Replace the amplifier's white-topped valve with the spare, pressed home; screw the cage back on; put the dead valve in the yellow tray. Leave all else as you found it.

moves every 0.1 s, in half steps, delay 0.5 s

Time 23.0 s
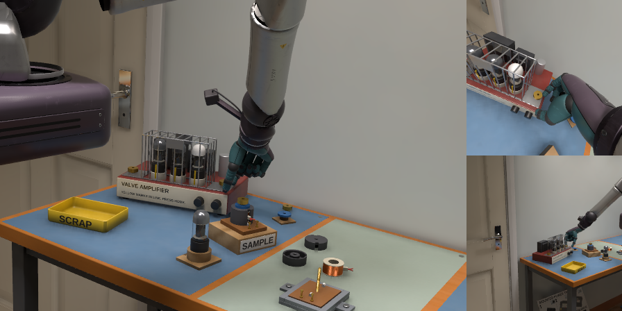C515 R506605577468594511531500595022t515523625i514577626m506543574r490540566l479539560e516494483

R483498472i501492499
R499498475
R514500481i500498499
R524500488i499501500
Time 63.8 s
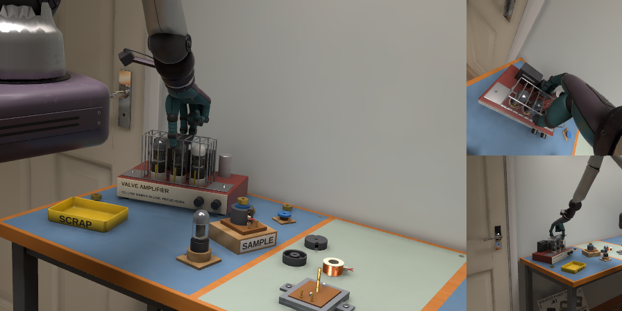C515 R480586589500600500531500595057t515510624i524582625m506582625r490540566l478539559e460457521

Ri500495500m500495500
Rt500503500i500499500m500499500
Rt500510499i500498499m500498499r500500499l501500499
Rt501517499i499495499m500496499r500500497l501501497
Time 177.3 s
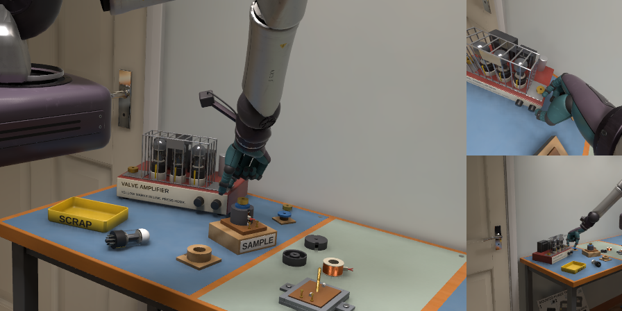C515 R504605571468594511532500595017t515523624i515567625m506543574r490541566l478539560e517493478

R500500529i499510502
R511500520i499510501
R520498504i500504500
R526498491i499500500
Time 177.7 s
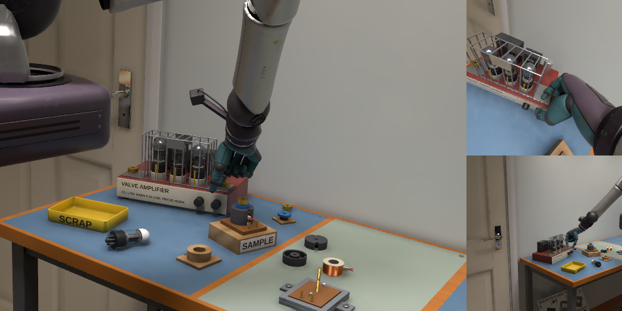C515 R499605575468594511532500595014t515523624i516561623m506543574r490541566l478539560e515492483

R529498479
R528498471
R522500463
R512500460i500494499
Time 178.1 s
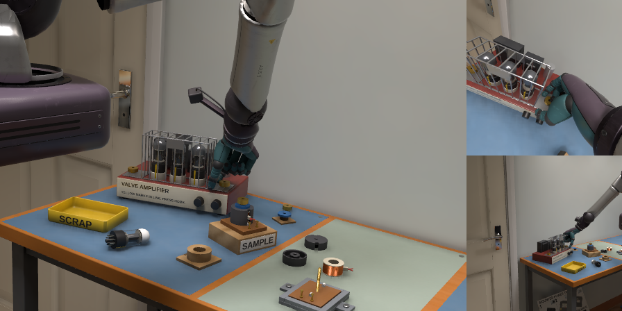C515 R500605579468594511531500595019t515523624i515572625m506543574r490541566l478539560e514492486

R498500464i501491499
R485500475i502490499
R474498490i502491499
R469498505i501495499
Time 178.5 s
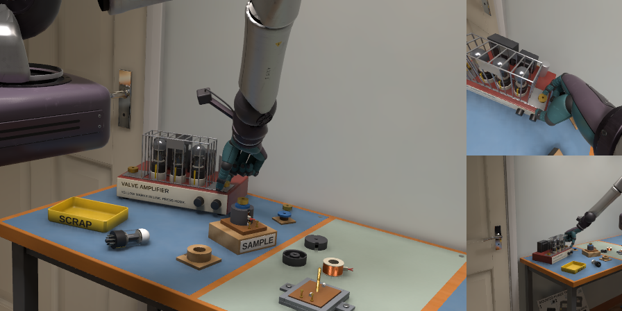C515 R505605576468594511532500595022t515523624i514577626m506543574r490541566l478539560e516493481

R465498519
R464498529
R473500534i500504501
R485500535i500507502
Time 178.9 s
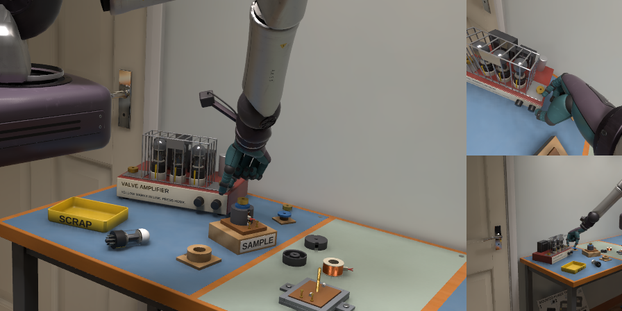C515 R504605571468594511532500595017t515523624i515567625m506543574r490541566l478539560e517493478

R500500529i499509502
R511498520i499508501
R520498504i499504500
R526498491i500501500
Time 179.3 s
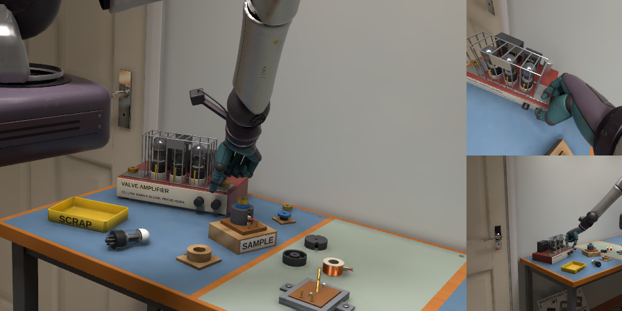C515 R499605574468594511532500595014t515523624i516562623m506543574r490541566l478539560e515492483

R527498479i500499500
R528498471
R522500463i499496500
R515500463i499493499
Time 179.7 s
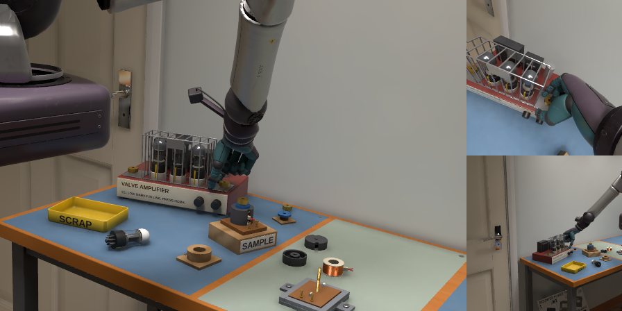C515 R500605579468594511532500595019t515523624i515571625m506543574r490541566l478539560e514492486

R515500484i500491499
R513500512i501490499
R499498537i501493499
R480498546i500499500
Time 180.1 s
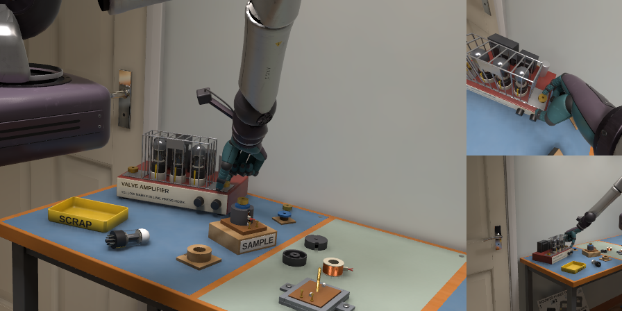C515 R505605576468594511532500595022t515523624i515577626m506543574r490541566l478539560e516493481

R476498532i500502500
hold
R494498505i500502500
hold
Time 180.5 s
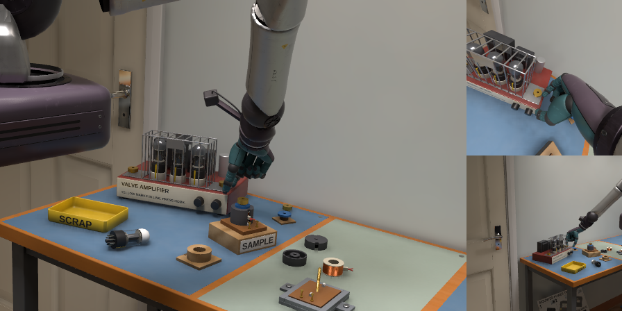C515 R507605576468594511532500595017t515523624i515568625m506543574r490541566l478539560e516494481

hold
hold
hold
R499498498502498501500
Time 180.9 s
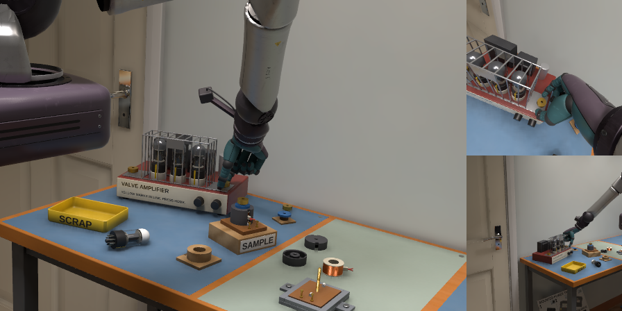C515 R504605580468594511531500595018t515523624i515570625m506543574r490541566l478539560e515494486

hold
hold
hold
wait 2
R501500484498500501500
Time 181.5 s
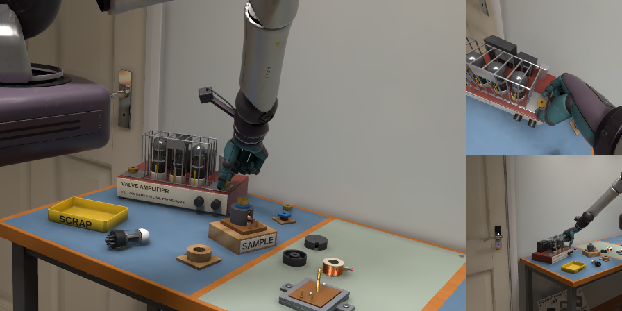C515 R504605580468594511531500595018t515523624i515570625m506543574r490541566l478539560e515494485

R501500467
R506500460
R507500462
R506500466i500495500
R500500471500500500500
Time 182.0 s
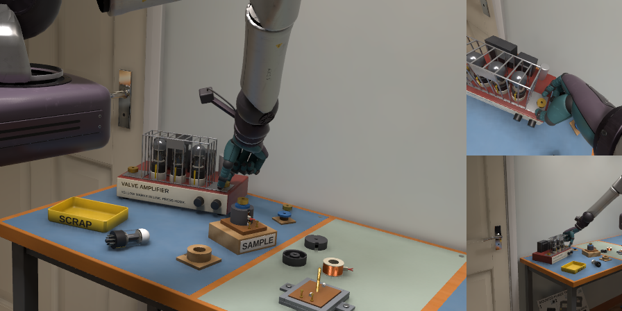C515 R504605580467594511531499595018t515523624i515570625m506543574r490541566l478539560e515494485

R493498475i501491499
R482498482i501491499
R475498494i501493499
R471500506
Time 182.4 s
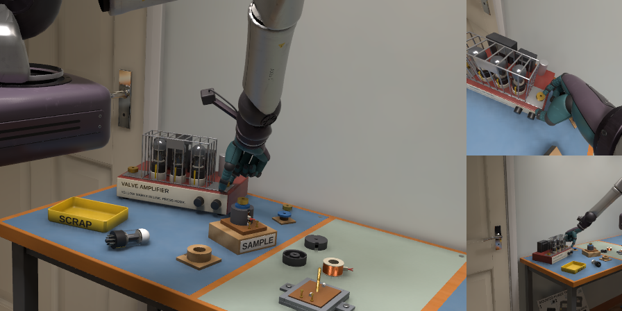C515 R505605575467594510531500595022t515523624i514577626m506543574r490541566l478539560e517494480

R467500519i501499500
R468498530
R475498536i500505501
R485500535i500508501
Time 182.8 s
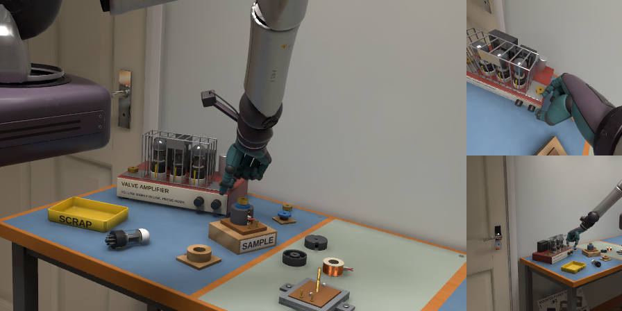C515 R505605571467594510531500595018t515523624i515569625m506543574r490541566l478539560e517493478

R500500529i499510502
R511500518i499509501
R520498504i499503500
R528498492i499500500
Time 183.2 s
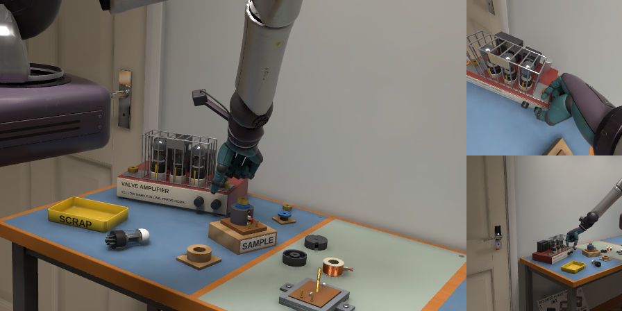C515 R500605574467594510531500595014t515523624i516561624m506543574r490541566l478539560e515492483

R529498479
R528498471i500498500
R521498465
R514500460i500493499
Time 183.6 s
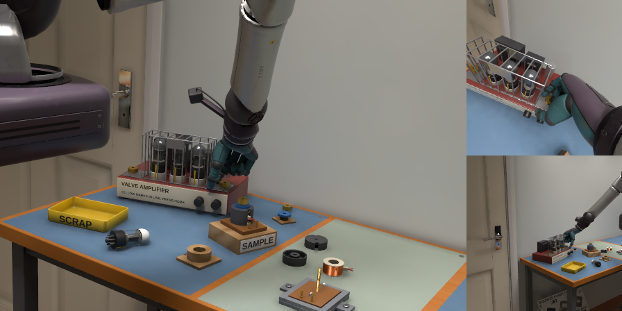C515 R500605579467594510531501595019t515523624i516572626m506543574r490541566l478539560e515493486

R498500466i501490499
R485500473i501488499
R474498490i501491499
R469498505i501495499
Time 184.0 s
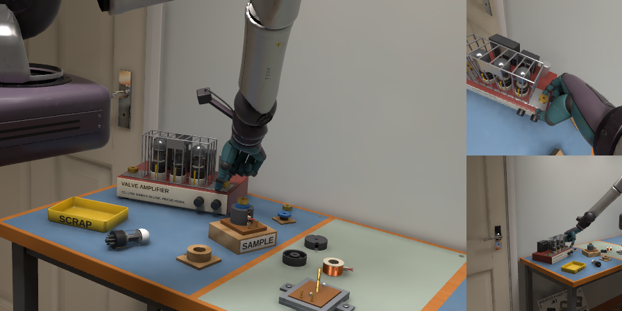C515 R504605576467594510531500595022t515523624i515577626m506543574r490541566l478539560e516494481

R467500519i500499499
R471500529i500502500
R476500532i499506501
R487500536i499509502
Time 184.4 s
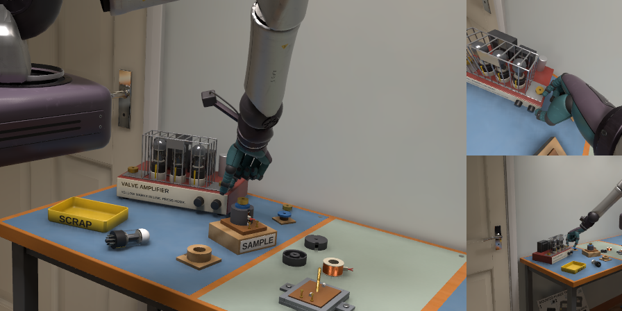C515 R505605571467594511531500595018t515523624i515569625m506543574r490541566l478539560e517493478

R500500534i499510502
R513500527i499509502
R525498516i500503501
R533498508i499500500
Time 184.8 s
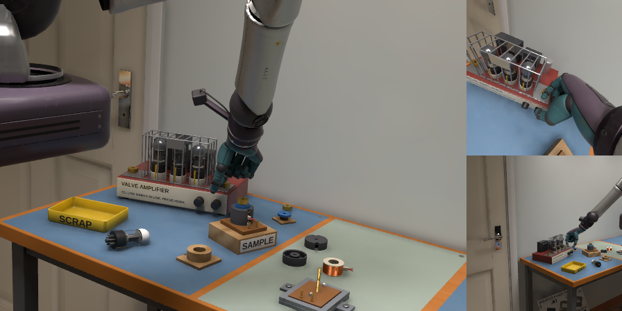C515 R500605574467594510531500595014t515523624i516561623m506543574r490541566l478539560e515492483

R529498502500494500500i500498499
R517498499500488500500
R506500500500478500500i500499500
R501500498500472500500
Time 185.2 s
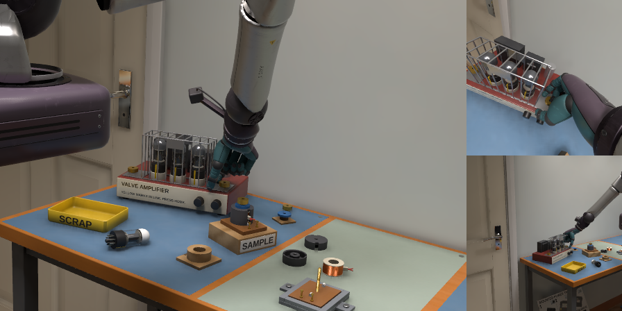C515 R500605579467594510531501595019t515523624i515572626m506543574r490541566l478539560e514493487

R500500500500470500500
R500500500500472500500
R500498500500478500500
R498500499500484500500
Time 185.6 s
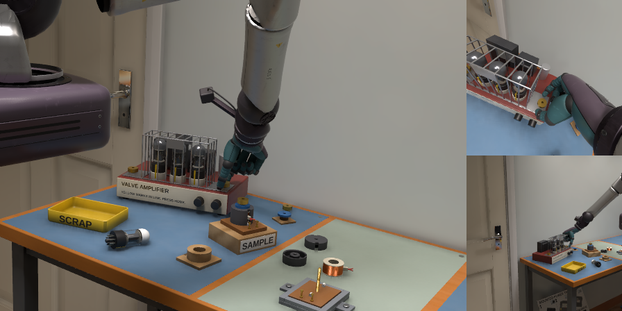C515 R504605580466594509527501596019t515523624i515570625m506543574r490541566l478539560e515496485

hold
hold
hold
hold
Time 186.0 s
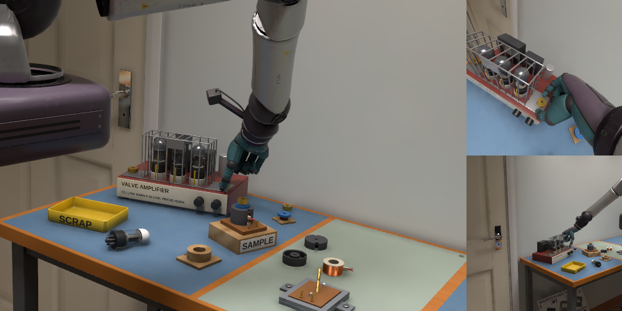C515 R504605580466594503511501599019t515523624i515571625m506543574r490541566l478539560e517500484

hold
hold
hold
Rt500504500i500495500
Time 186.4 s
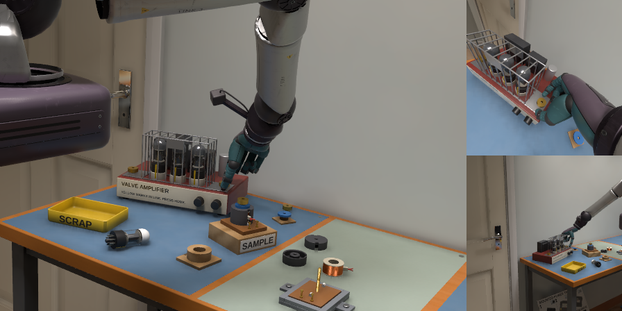C515 R504605580465594501506501600019t515523624i515571625m506543574r490541566l478539560e517501484

hold
Rt500504500i500495500
Rt500503500i500494500
Rt499503500
Rt500503500i501494500
Rt500503500i501493499
Rt500504500i500495499
Rt501506498i501491497r500500499l501500499
